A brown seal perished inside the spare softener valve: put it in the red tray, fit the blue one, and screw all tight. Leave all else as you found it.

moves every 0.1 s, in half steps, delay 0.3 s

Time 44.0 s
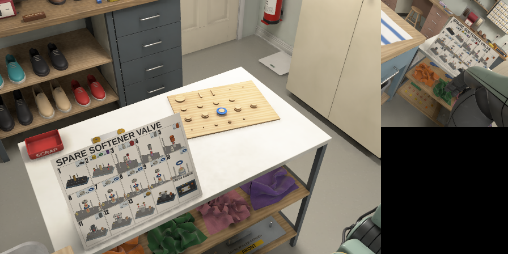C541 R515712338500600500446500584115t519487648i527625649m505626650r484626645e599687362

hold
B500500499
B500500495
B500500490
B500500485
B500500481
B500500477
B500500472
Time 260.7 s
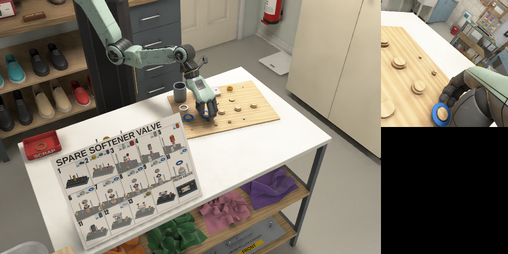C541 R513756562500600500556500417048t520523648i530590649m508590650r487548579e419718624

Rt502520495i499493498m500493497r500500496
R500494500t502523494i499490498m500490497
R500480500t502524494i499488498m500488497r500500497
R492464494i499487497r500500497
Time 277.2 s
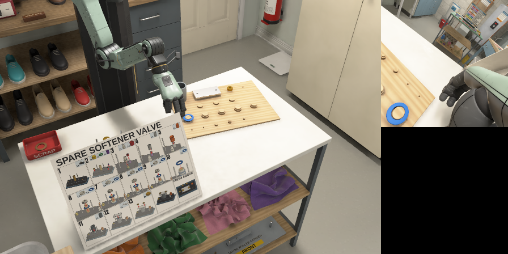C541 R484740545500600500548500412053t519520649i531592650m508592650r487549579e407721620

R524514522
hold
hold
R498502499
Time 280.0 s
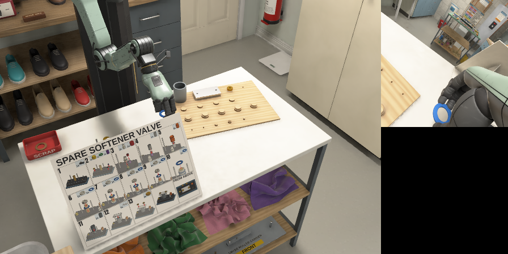C541 R471732534500600500548500412035t519529648i531582650m508584650r487551568e405720616

R431460439
R431462439
R432468438
R429482435
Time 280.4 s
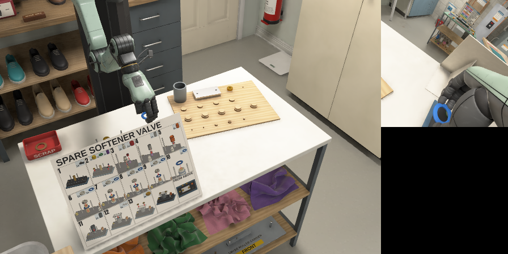C541 R456723520500600500548500412035t519529648i531582650m508584650r487551568e403717606

R427494434
R430502437
R437504442
R453502457
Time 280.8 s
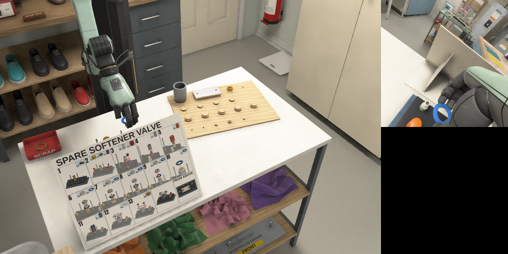C541 R440718506500600500548500412035t519529648i531582650m508584650r487551568e398713596

R468502472
R484500488
Rt501521495i499491498m500488496r500501500
R500500500t500516496i499493498m500490497
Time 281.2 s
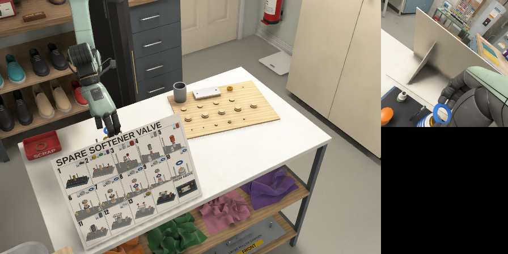C541 R428719495500600500548500412035t519529648i531582650m508584650r487551568e393710589

hold
R500504500
R500518500
R502536501
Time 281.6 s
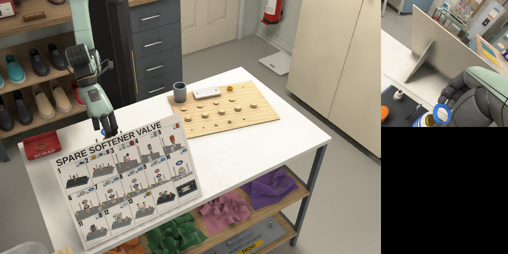C541 R427719494500600500548500412036t519529648i531582649m508584650r487552568e392709588

R503544502
R502542504
R500532503
R500522500
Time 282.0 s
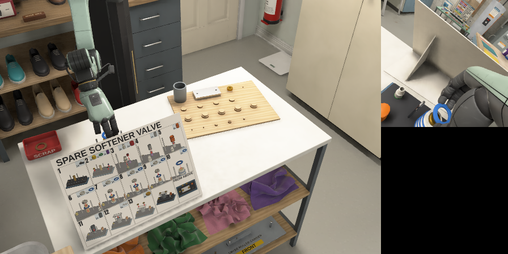C541 R427724494500600500548500412036t519528648i531582649m508584650r487552568e392710590

hold
R500502500
hold
hold
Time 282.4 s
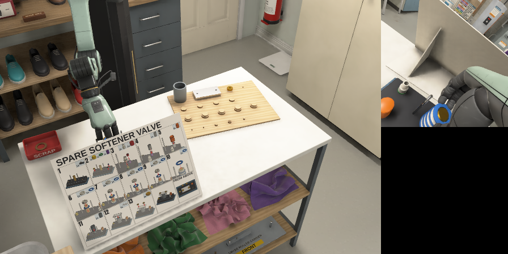C541 R427730494500600500548500412036t518528648i531582649m508584650r487552568e391713593

Rt501513498i499495499m500492498
R500498500t500504500i500498500m500497500
Rt500499500i500501500m500501500
hold
Ri500501500
Rt500500499i500501500m500501500
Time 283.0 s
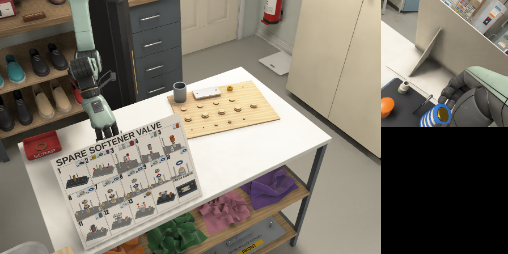C541 R427730494500600500548500412037t518527649i531583649m508584650r487552568e391713593

Rt500498500i500503500m500503500
Rt501493500i500508500m500508500r500499503
R500492500r500499506
R500476500t501496500m500504499r500499506
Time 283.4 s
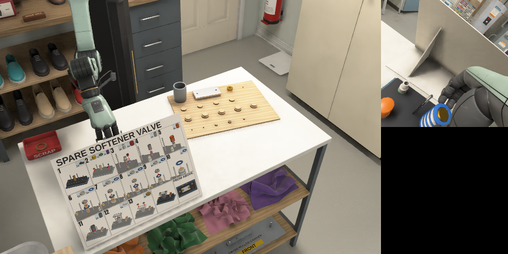C541 R427730494500600500548500412040t518526648i531584649m508586650r487552568e391713593

R500460500r500499507
R500448500m500499500r500499506
R507444511t500497500i500503500m500502500r500498505
R521454537t500494500i500506500m500506500
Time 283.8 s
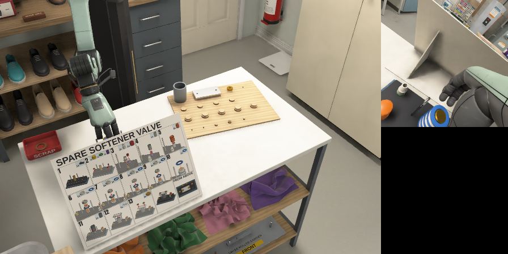C541 R427727494500600500548500412053t519520648i531592649m508593650r487551573e391712592

R537474563t500493500i500507500m500507500
R549494580502498501500r500500501
R552508585
R554516587
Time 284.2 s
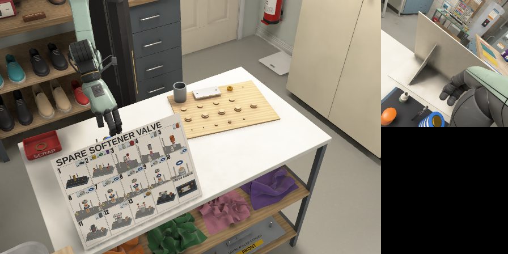C541 R430716500500600499548499412060t519517648i531596650m508596650r487548579e393710590

R554518587
R551518587501498498500
R551518587
R554520587502498501500
